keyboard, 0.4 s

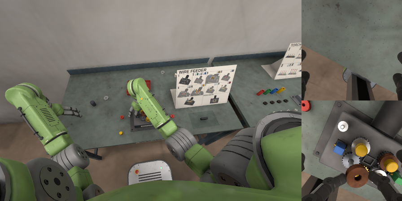R -63 691 346, 0 100 0, 79 0 61, 126, tips 18 -75 146, 18 72 147, -18 33 150, -18 -15 144. L -472 620 254, 0 100 0, 80 0 61, 126, tips 18 74 147, 18 -74 147, -18 -74 147, -18 74 147. Base. Head -8 58. Camera 825, 0 85 53, 100 0 0

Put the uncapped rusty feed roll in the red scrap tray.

R> r15 s1
